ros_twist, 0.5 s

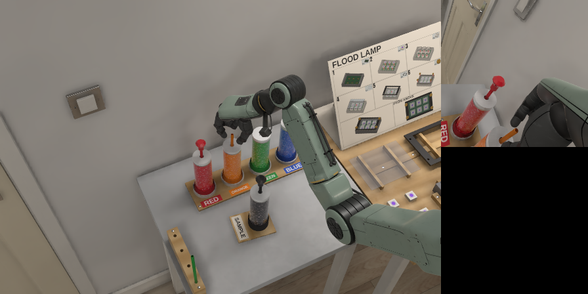R 680 299 209, 5 6 -100, 60 79 8, 15, tips 20 32 149, 20 80 150, 8 51 85, -13 48 77. Camera -217 495 1339, 60 -11 -79, -21 -98 -2

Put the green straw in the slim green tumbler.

twist: {linear: {x: -0.001, y: 0.002, z: 0.048}, angular: {x: 0.00, y: 0.00, z: 0.00}}
gripper: {position: 0.014}
thumb: {thumb_x: 0.000, thumb_y: 0.000, thumb_z: 0.000}
index: {index_x: 0.000, index_y: 0.000, index_z: 0.000}
middle: {middle_x: 0.000, middle_y: 0.001, middle_z: 0.004}
ring: {ring_x: 0.000, ring_y: 0.000, ring_z: 0.000}
